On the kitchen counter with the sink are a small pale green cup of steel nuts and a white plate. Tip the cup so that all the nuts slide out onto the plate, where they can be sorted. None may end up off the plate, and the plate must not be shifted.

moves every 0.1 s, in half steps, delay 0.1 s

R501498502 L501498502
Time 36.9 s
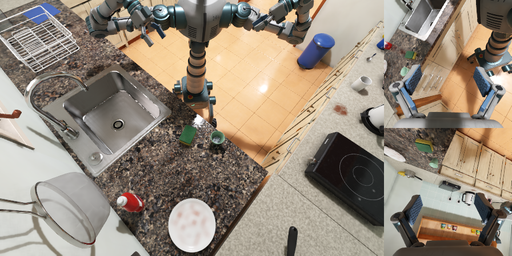C564 R464632423560564452540528587096e377651472 L576631450424563487518541590096e655661485

R499490504 L499490504
R499474504e507492483 L499476504e490492482
R499458504498500501500e508478480 L499460504498500501500e487480479
R501452504e512472477 L499452504e488470481
R501456504500500500500e513478475 L499456504e487470479
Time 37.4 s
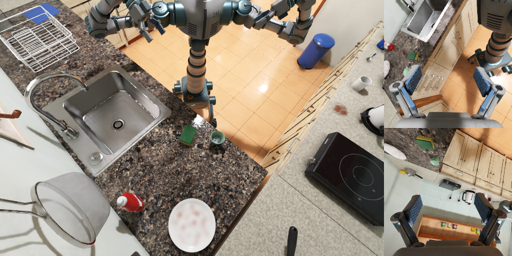C564 R464626423560563452539529587096e378648469 L576625450423563486518541589096e654659482

R500468500e507478489 L500466500e489476487
R499486498e503486501 L501484497502500499500e492490494
hold
hold
hold
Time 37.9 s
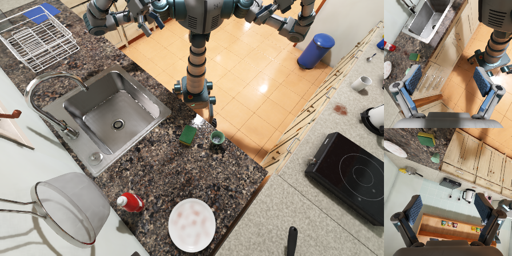C564 R464621423560563452539529587096e379644467 L576620450423563487518540590096e652654480

hold
R501496502
B501500507
B504500519
B507501533
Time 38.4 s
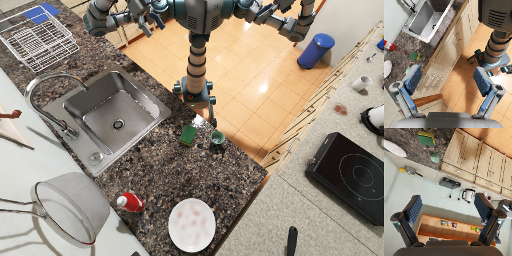C564 R465621422561563453538529588096e380644466 L577620451424563486517541590096e652654481

B509501546
B511502557
B513502565
B514502571
B514502573
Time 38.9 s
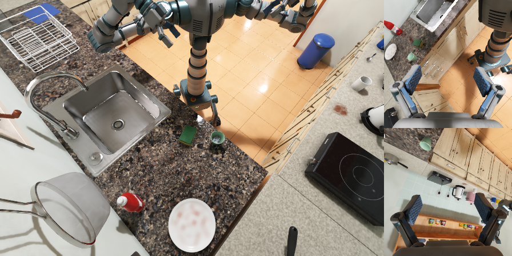C564 R487621408569563466520529594096e393644437 L591620459428563471498541591096e658654501

B514502573
B513502568
B511502560
B509501550
B507501539
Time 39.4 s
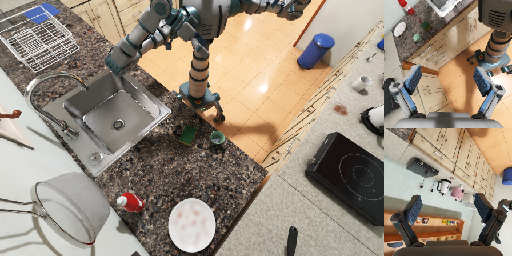C564 R517621398576564485496529596096e420644401 L606620473438563454475541588096e659654532

B505500525
B503499511
B504491508
B508478515
B514463525
